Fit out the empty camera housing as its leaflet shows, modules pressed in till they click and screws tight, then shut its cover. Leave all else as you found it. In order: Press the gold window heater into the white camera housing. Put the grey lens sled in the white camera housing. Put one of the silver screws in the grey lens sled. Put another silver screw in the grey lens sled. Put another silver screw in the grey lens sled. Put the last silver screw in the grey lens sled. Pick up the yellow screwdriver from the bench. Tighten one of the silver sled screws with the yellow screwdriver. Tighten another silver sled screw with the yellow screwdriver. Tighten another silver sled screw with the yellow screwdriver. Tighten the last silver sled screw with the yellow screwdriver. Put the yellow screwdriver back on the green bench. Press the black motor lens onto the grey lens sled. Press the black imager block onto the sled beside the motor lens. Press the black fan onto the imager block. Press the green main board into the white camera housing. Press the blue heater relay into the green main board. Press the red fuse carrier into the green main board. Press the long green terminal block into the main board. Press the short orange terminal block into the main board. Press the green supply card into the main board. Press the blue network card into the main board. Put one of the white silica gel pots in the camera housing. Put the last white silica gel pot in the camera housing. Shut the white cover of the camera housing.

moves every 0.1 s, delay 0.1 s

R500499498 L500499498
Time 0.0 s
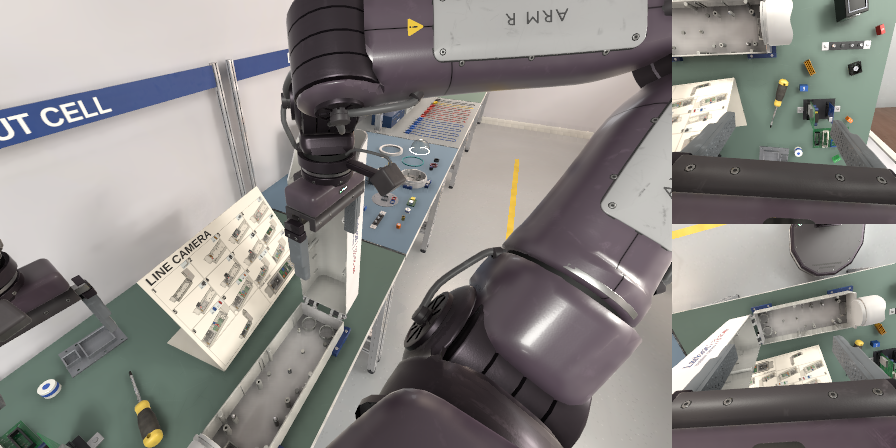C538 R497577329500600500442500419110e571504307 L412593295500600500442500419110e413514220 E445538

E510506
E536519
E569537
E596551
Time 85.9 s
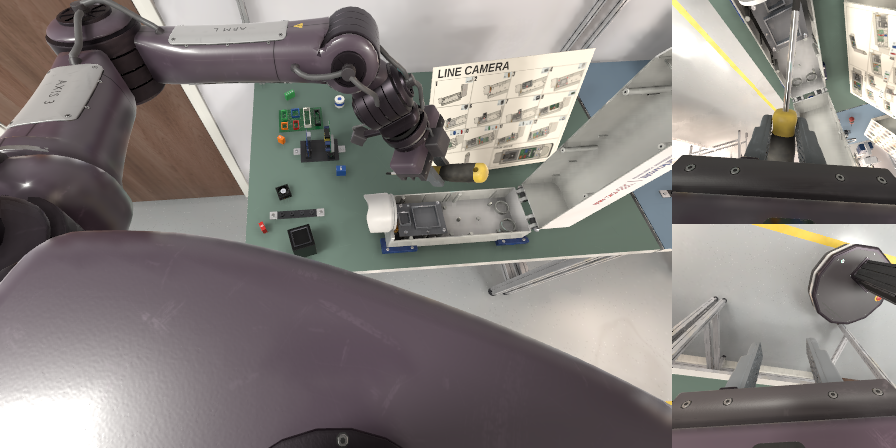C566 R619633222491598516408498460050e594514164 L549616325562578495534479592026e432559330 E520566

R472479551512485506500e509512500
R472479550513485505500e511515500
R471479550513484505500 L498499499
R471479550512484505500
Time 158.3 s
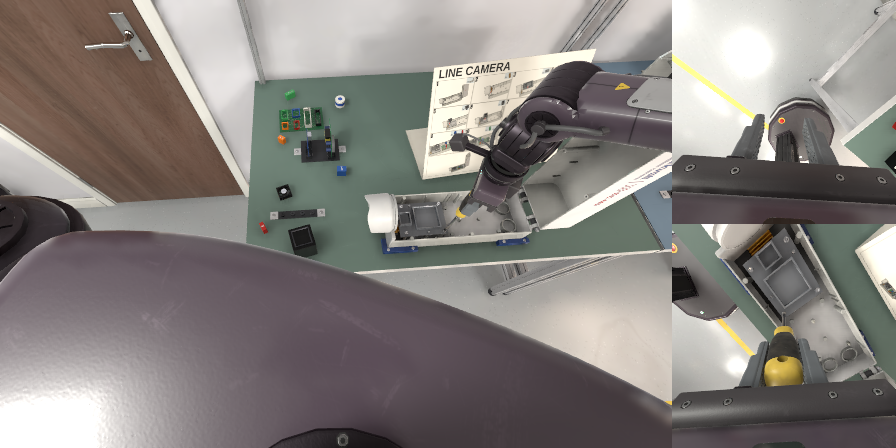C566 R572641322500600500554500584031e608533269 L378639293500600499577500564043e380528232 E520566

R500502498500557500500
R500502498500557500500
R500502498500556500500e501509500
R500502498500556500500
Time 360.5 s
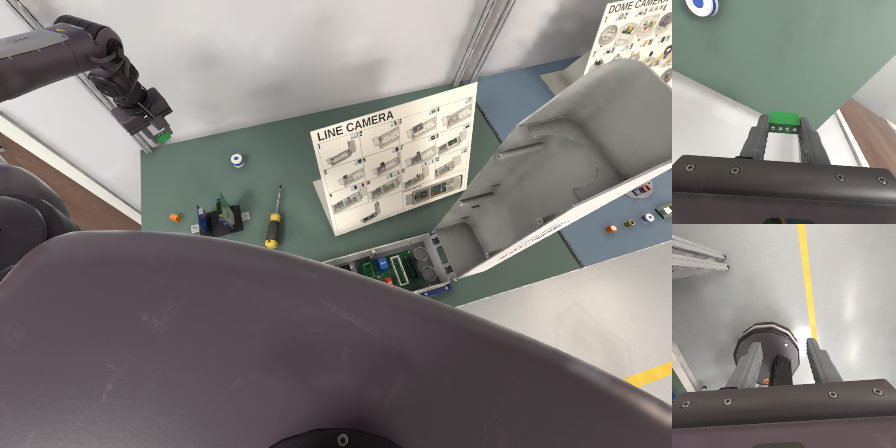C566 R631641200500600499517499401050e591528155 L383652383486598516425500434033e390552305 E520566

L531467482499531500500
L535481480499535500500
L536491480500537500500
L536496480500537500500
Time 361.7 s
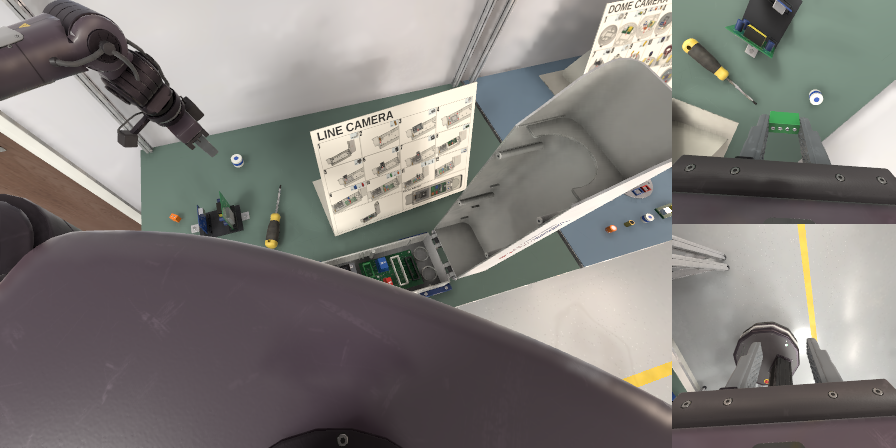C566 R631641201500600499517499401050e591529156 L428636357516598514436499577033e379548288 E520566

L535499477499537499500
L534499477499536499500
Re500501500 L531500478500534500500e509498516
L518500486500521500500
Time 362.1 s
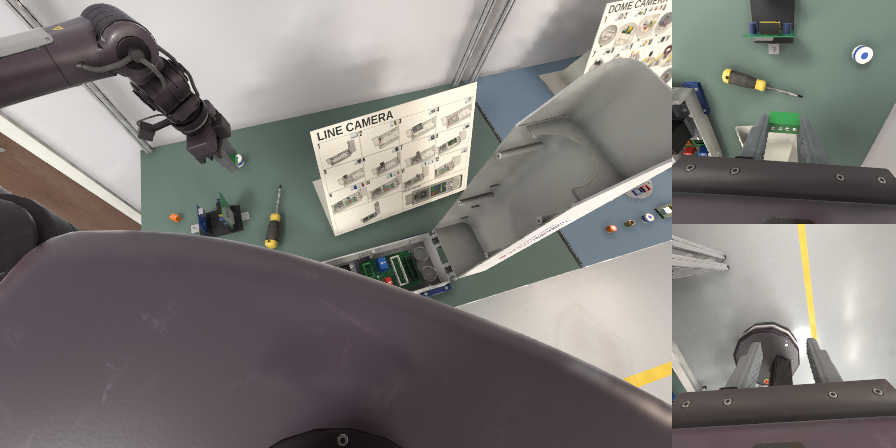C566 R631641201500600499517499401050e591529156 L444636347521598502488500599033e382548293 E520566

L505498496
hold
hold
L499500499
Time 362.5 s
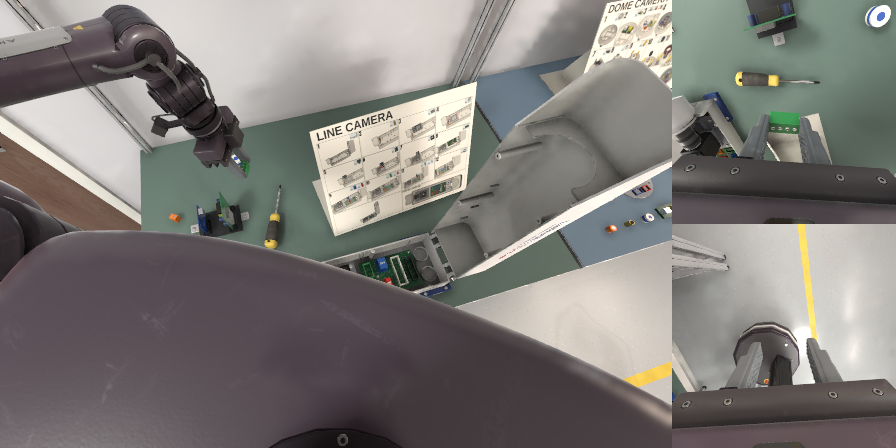C566 R631641200500600499517499401050e590529156 L448636343521598498507500600033e383548295 E520566

hold
L508499494501509500500
L522499485501524500500
L531500478500534500500
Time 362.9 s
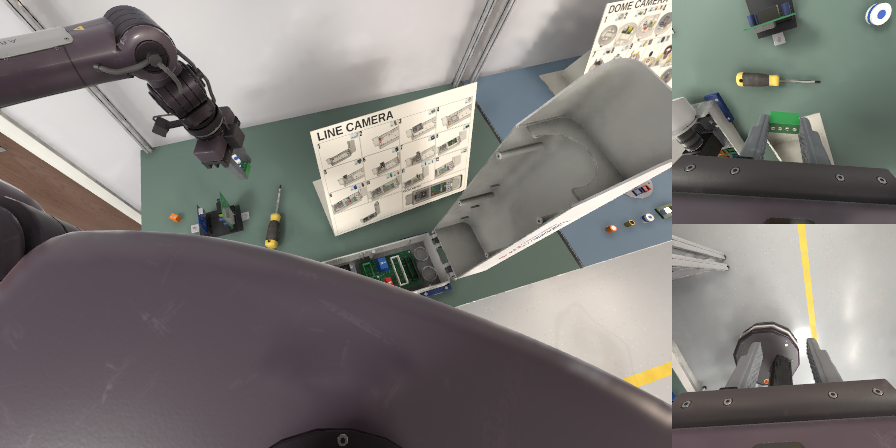C566 R631641200500600499517499401050e591529156 L450636342521598498512500599033e384548296 E520566

L533500477499537500500
L533499477500537500500
L532499477500537500500e526495528
L531500477500536500500
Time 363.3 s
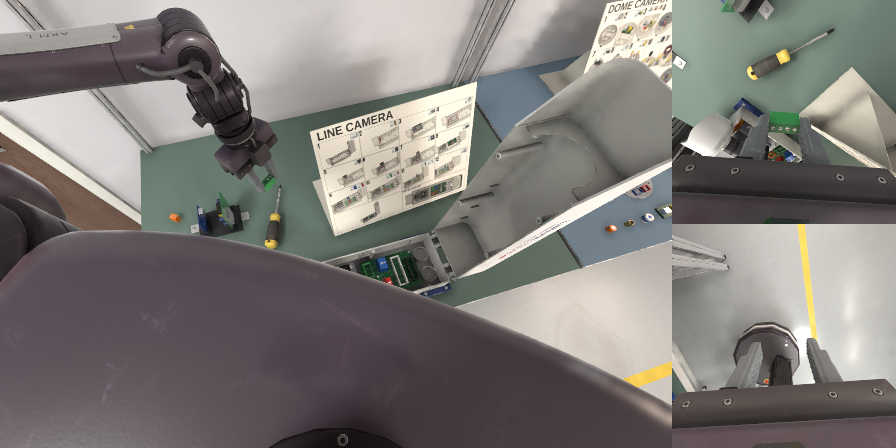C566 R631641200500600499517499401050e590529156 L464636333516598487562500578033e391548307 E520566

L531500477500536500500
L532500477500537500500e538492530
L532499478500537499500e543485528
L531498479500537500500e550482525
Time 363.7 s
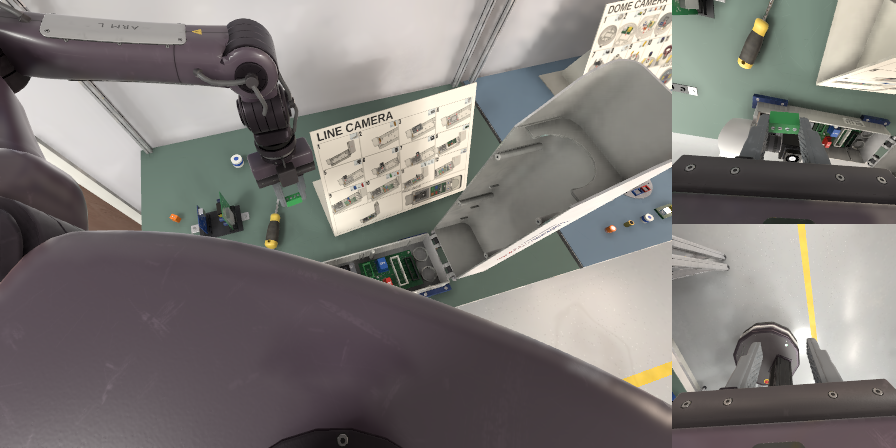C566 R631641200500600499517499401050e590529156 L479637323506598480595500531033e407545320 E520566

L530499479500536500500e553485521
L530500479500536500500e552491517
L531499480500536499500e552495513
L530500479500537499500e554501508
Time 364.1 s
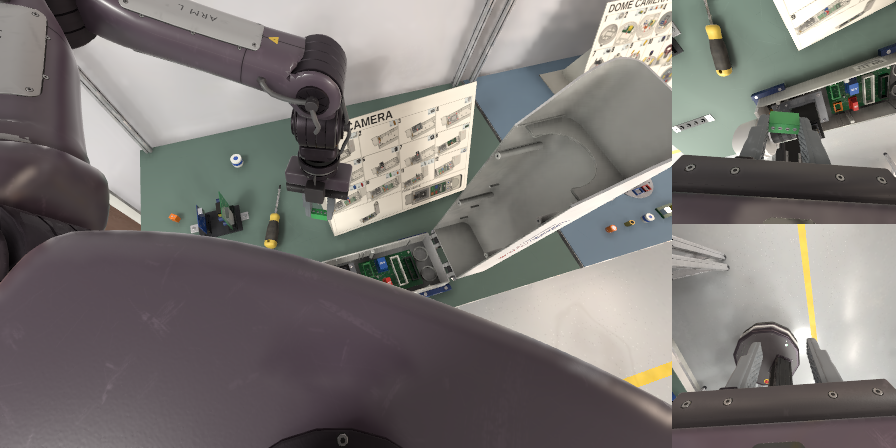C566 R630641200500600499517499401050e590529155 L493636314494598480597500475033e429539330 E520566

L531501480500536499500
L531506480500536500500
L531513481500536500500
L527526483500531499500
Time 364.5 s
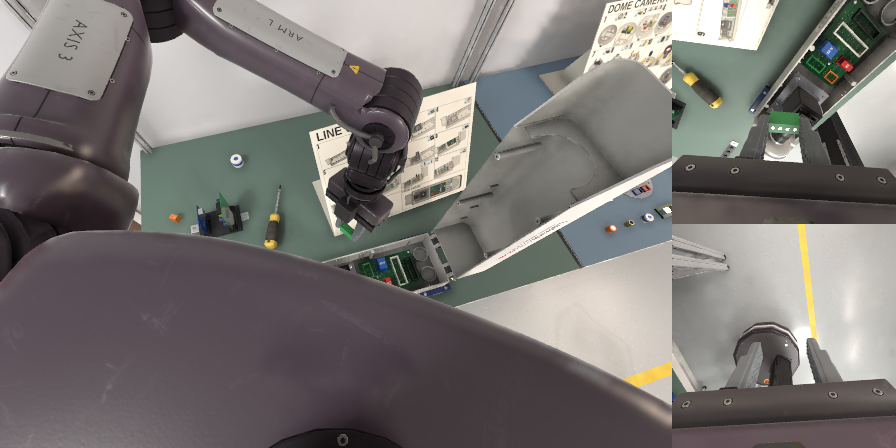C566 R630642200500600499517499401050e590529155 L507638305484598486567500426033e454539332 E520566

L521542486500524499500
L515552490500517499500
L510556493501511499500
L506551496501506499500
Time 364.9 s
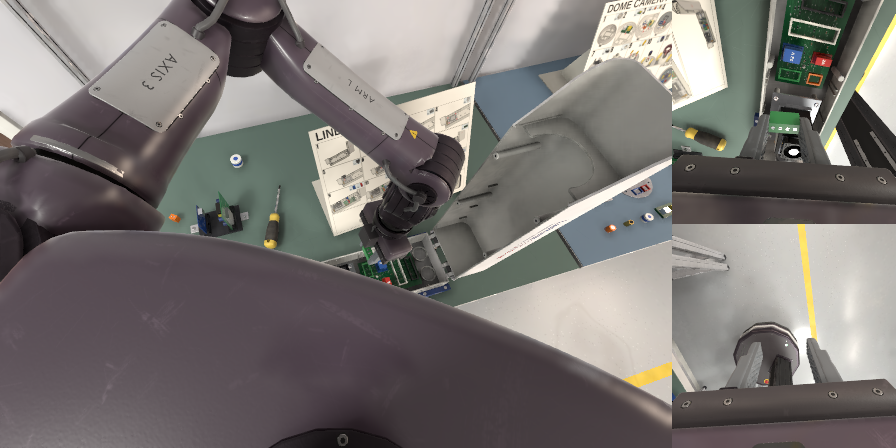C566 R630642201500600499517500401050e589529156 L517655299480598492534500406033e473548328 E520566

L503542497500503499500
L500532498
L499524500
L499516500
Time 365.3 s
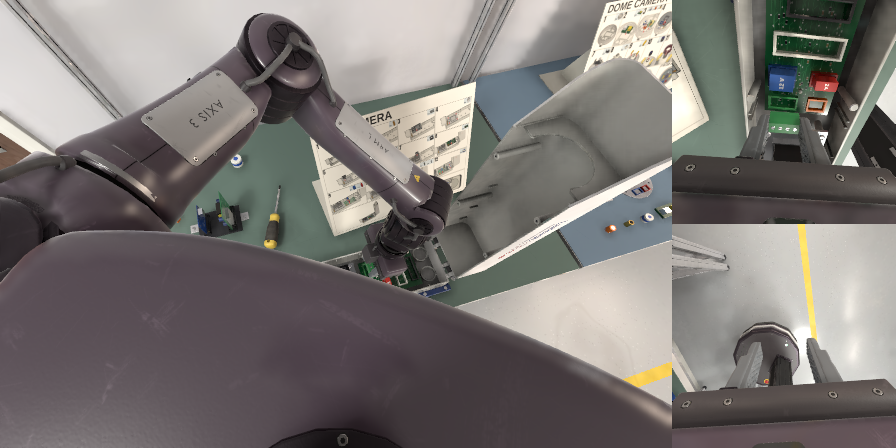C566 R630642200500600499517499401050e589529155 L520675297480598494527500404033e480561323 E520566

hold
hold
L498499500
hold
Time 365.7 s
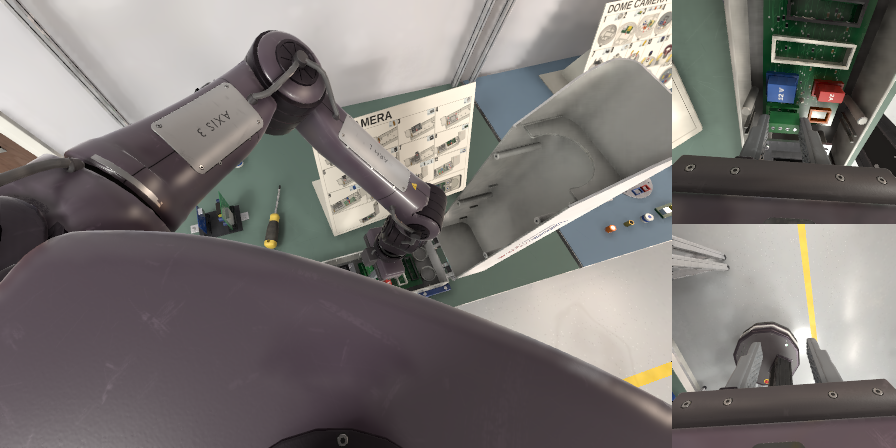C566 R630642200500600499517499401050e589529156 L520679297480598494528500404033e481563322 E520566

hold
hold
L498500500
hold
hold
L498499499
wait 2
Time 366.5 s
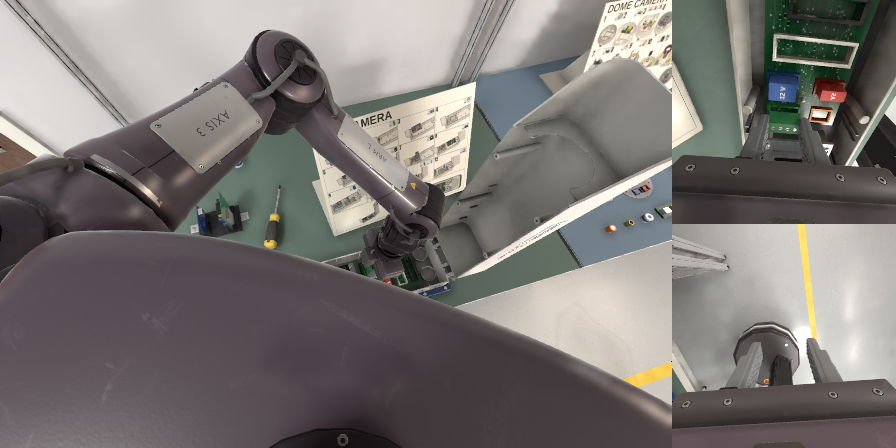C566 R630642200500600499517499401050e589529156 L519679297480598494528500404033e481563323 E520566

L498501500500501500500
L498503500
L498504499e498508499
L498504499e498510499
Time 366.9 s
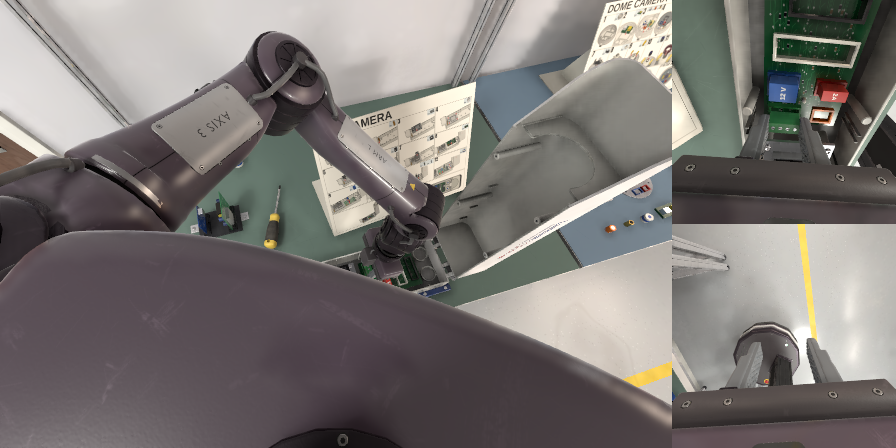C566 R630642200500600499517499401050e589529156 L519680297480598494527500404033e481564322 E520566

L499504500e500507498
L499504500
L499506500
L499508500
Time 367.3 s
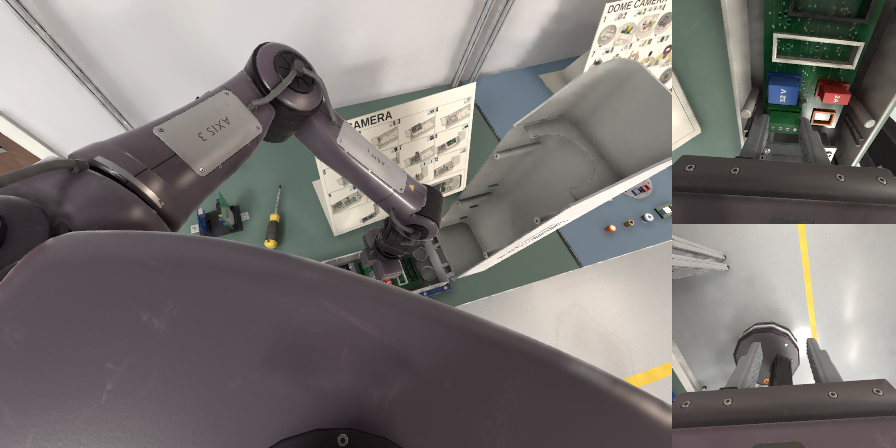C566 R630642201500600500517500401050e590529156 L519681298479598494527500404033e480567322 E520566

L499510500500500499500
L498511500e497512498
hold
L498505499
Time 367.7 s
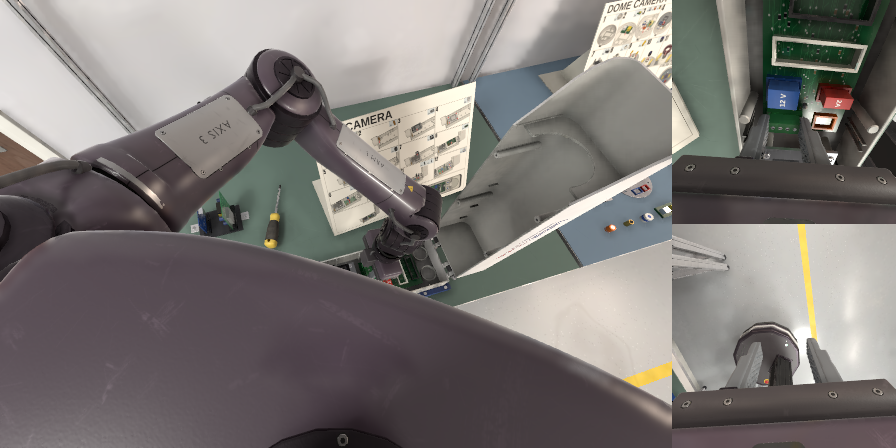C566 R630641201500600500517500401050e590529156 L520683298480598494527500404033e480568322 E520566

L498503499
L498501499e498505499
L498500499e498505499
hold
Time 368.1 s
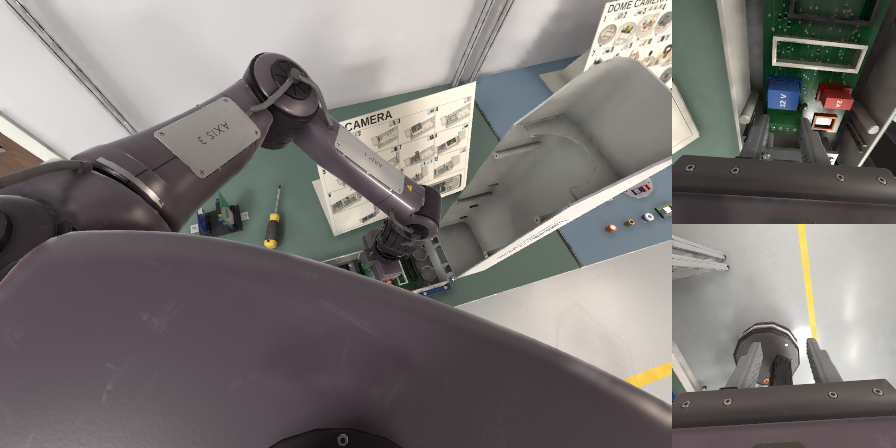C566 R630641201500600499517499401050e589529156 L519683298480598495527500404033e479569322 E520566

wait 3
L498500499500500500510
L498500499500500500506
hold
hold
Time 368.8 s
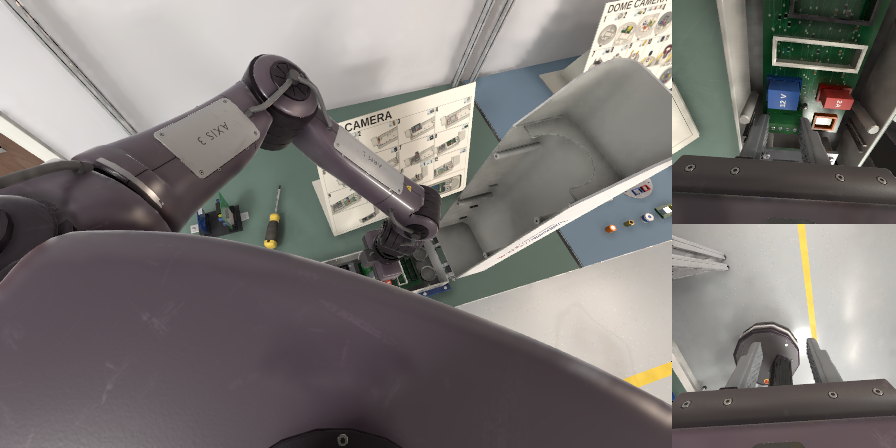C566 R630642200500600499517499401050e589529156 L519683298480598495527500404033e478570322 E520566

hold
hold
L499495500
L499485499
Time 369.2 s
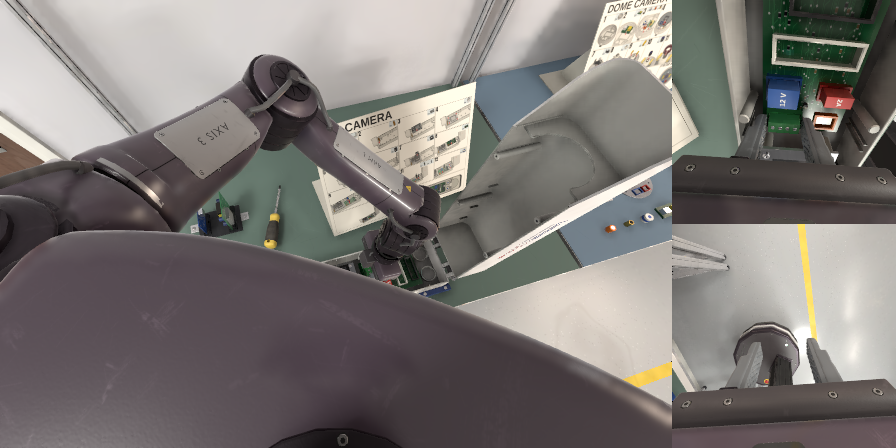C566 R630642200500600499517499401050e589529156 L519683297480598494527500404039e478570322 E520566

L498473500
L498462500
L491455502500498500500
L481451504500497500500e480465514
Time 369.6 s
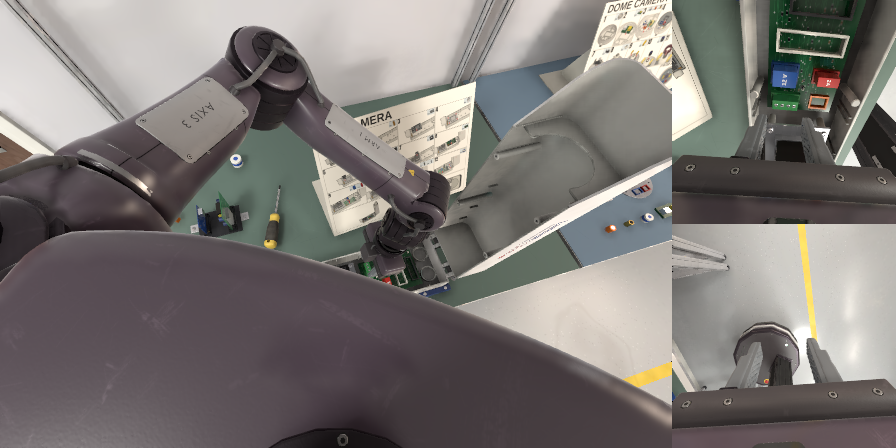C566 R630642200500600499517499401050e589529156 L518670298480598495527500404039e476564325 E520566

L467459508501495499500e468463515
L454475512501491499500e455474513
L445489514501489499500e445484510
L442497516501488498500e439491505
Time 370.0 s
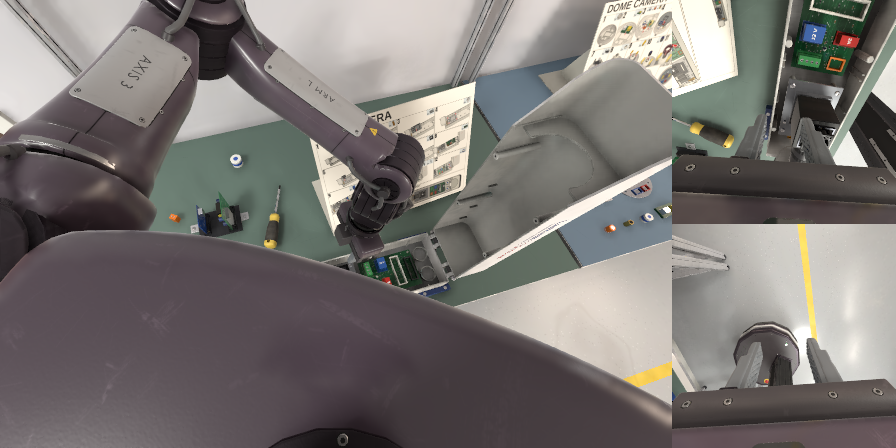C566 R630642201500600500517500401050e589529156 L503655302482598494537501407039e460550332 E520566

L443500515502488498500e433500498
L443499515502488498500e431498491
L443500514501488499500
L444500515502488499500
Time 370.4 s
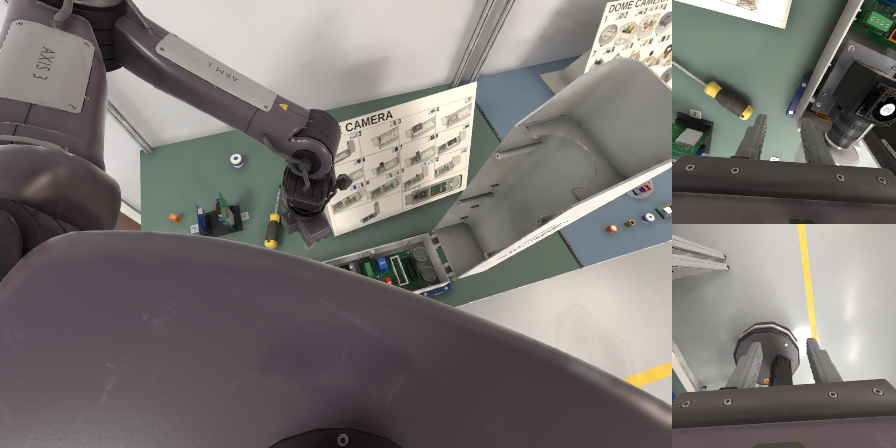C566 R630641200500600499517499401050e590529155 L478654309487599494554502416039e430547330 E520566

L443500515502488498500e430503466
L443500515502488498500e432507455
L442500515502489498500e440505450
L442501516502488499500e452505448
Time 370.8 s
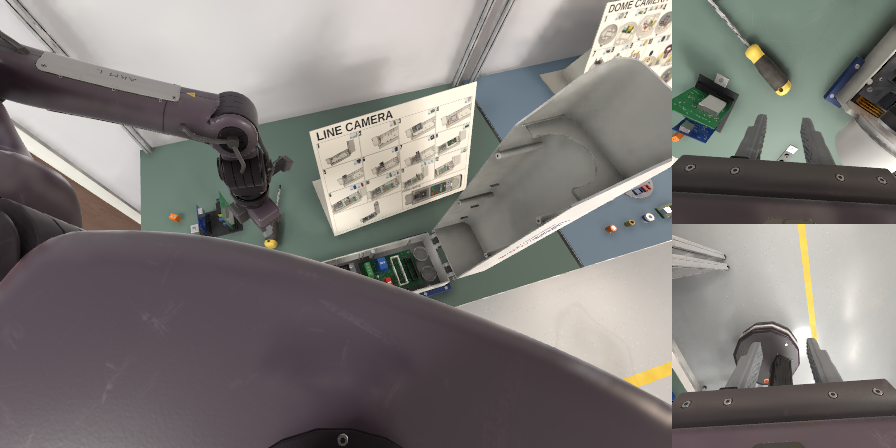C566 R631641200500600499517500401050e590529155 L453654317491599494569502427039e400548315 E520566

L444500516502488499500
L443499516502488498500
L444500516502488498500
L444500515502488499500
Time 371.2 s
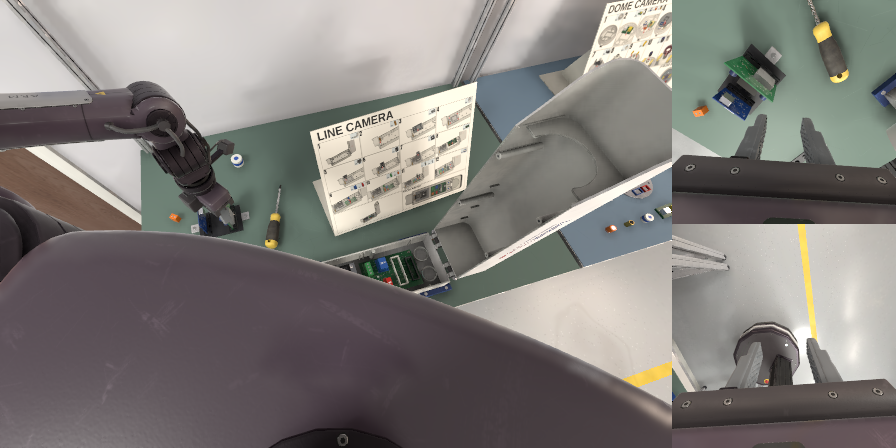C566 R631641201500600499517500401050e591529156 L428654324495600496581501442039e381549292 E520566

L443500516502488499500
L443500515502488498500
L446504515503489498500
L449512515502489499500e499501493
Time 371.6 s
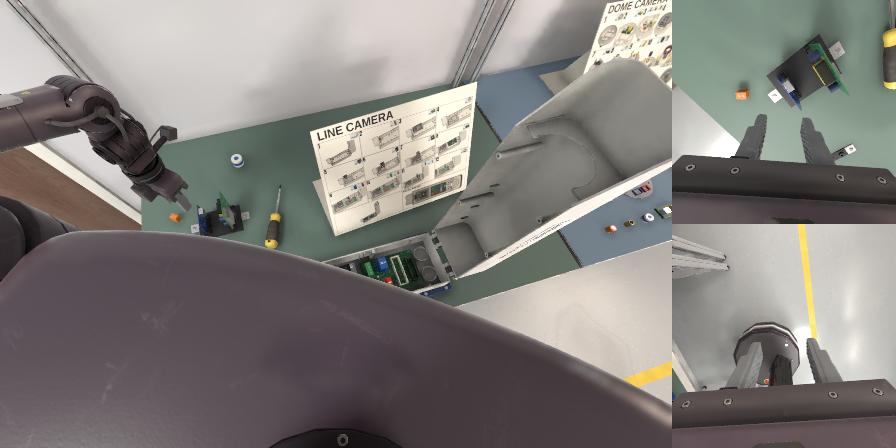C566 R631641201500600499517499401050e591529156 L403655332499600498591500458039e376549277 E520566

L457524512501491499500
L470535509501495499500
L483536505501498500500
L494527502
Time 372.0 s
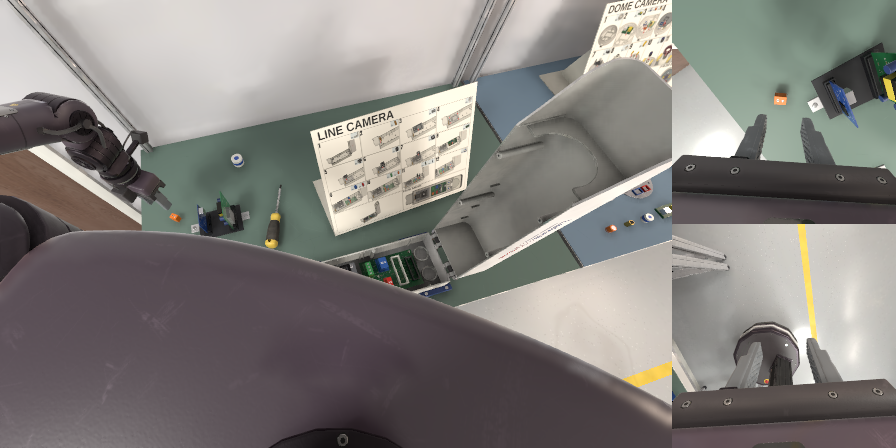C566 R631641201500600499517499401050e591529156 L386667337501600499595499468039e377549280 E520566

L500516499
L501506498
hold
hold
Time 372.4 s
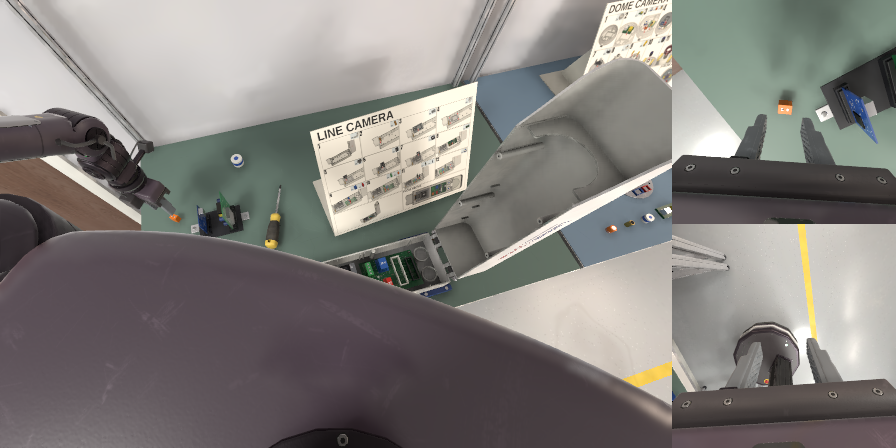C566 R631641200500600499517499401050e591529156 L385673337500600500595500468039e378550285 E520566

hold
hold
hold
L502499500
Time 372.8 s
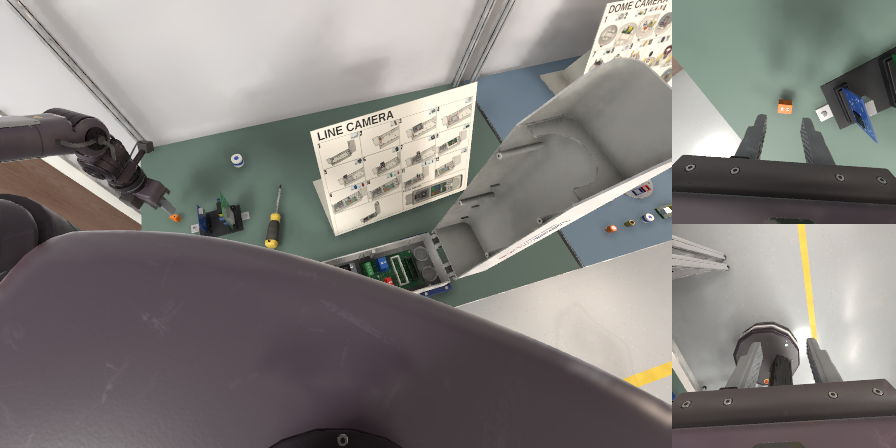C566 R631641201500600499517499401050e591529156 L385673337500600500595500468039e379550285 E520566

hold
hold
L500500498
hold
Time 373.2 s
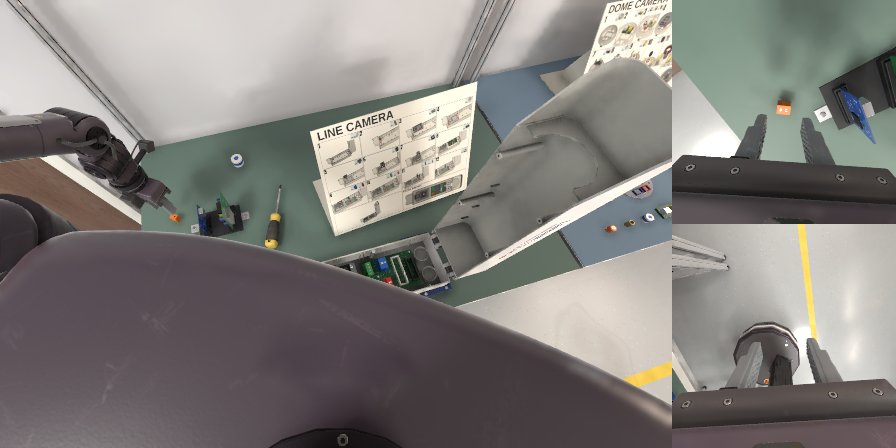C566 R631641201500600499517499401050e591529156 L386673337500600500595500468039e379550285 E520566

L500501499
L500509499
L499519498500501500500
L500523499
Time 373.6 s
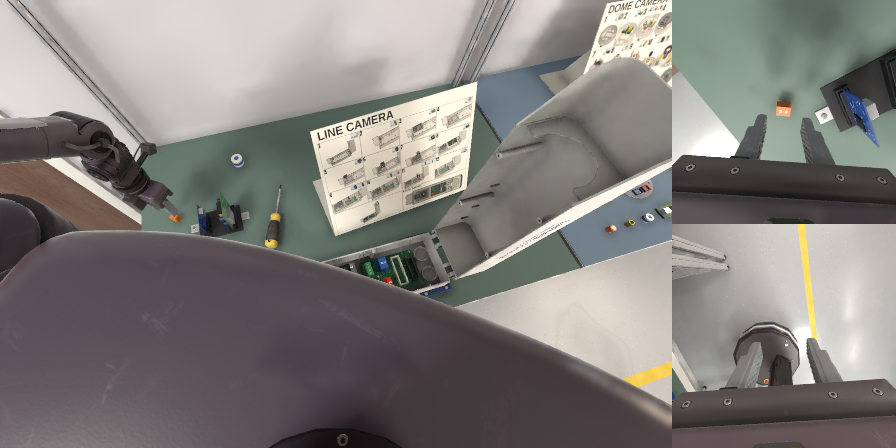C566 R631641201500600499517499401050e591529156 L386676337500600500595500468039e379550287 E520566

L500522499501501500500
L500518499501501500500e507509511
L500514498500500500471e505510507
L500508498
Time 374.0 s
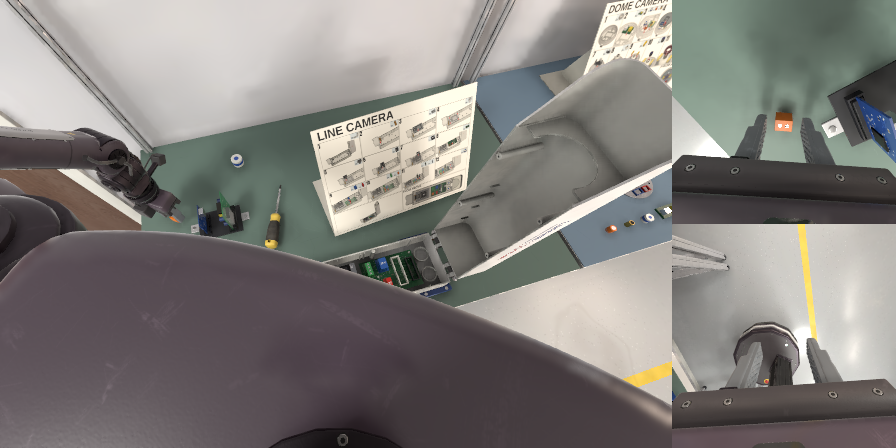C566 R631641200500600499517499401050e591529156 L386686337500600500594500466039e383554294 E520566

hold
hold
hold
hold
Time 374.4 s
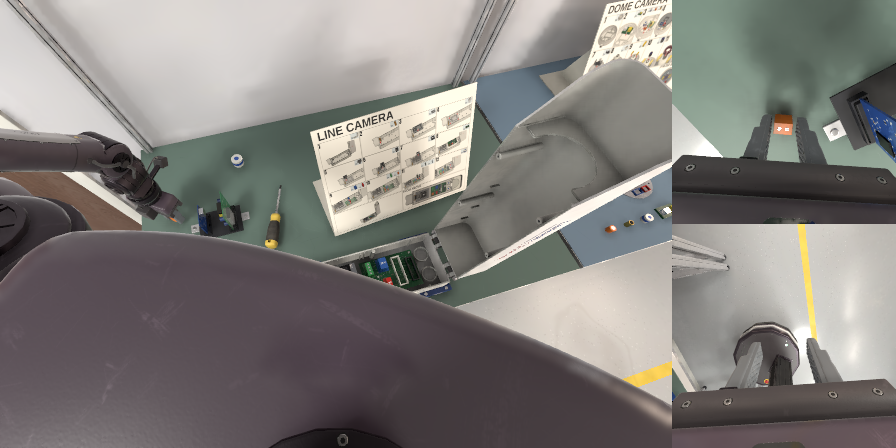C566 R631641201500600499517499401050e591529156 L386687337500600500594500467020e383555295 E520566

hold
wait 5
L499499498
hold
hold
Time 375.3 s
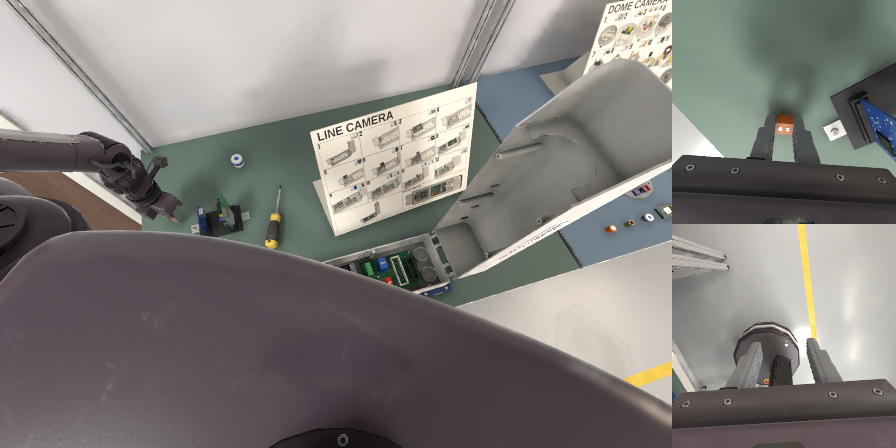C566 R631641201500600499517499401050e591529156 L386687336500600500594500467019e383555295 E520566

hold
L500489499
L500478499
L502466497500501500500
L505456497
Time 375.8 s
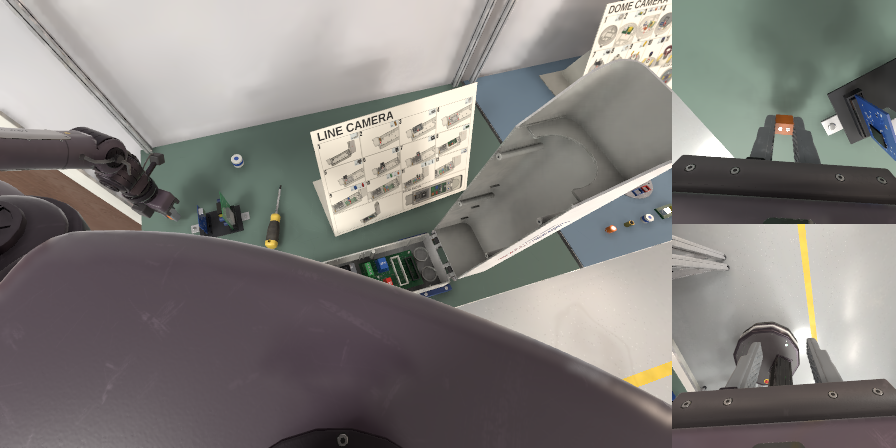C566 R631641200500600499517499401050e591529155 L386683336500600500594500467019e381553291 E520566

L509448496500501500500
L513444494499502500500
L523448491499504500500
L534457488499506500500e494498479
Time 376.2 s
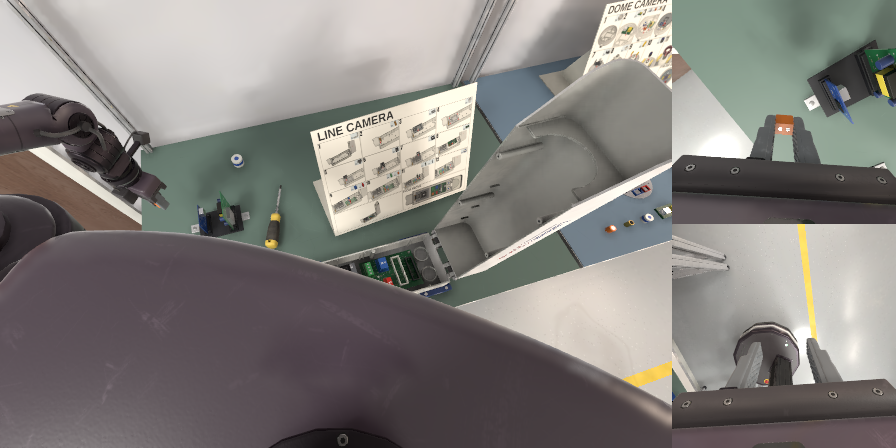C566 R631641201500600499517499401050e591529156 L389660335500600501593500464019e376547277 E520566

L544473484499509500500e498501489
L552487480500510500500e500501501
L556496479500511500500e502502510
L557499479499512499500
